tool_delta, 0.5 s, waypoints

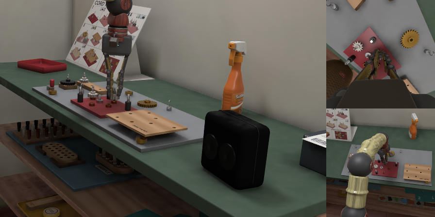R -133 366 1541, -1 100 -1, 100 1 0, 14. Base. Camera 435, 2 26 97, 100 -7 0

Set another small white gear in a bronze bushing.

R500500506500500500494 B500500500
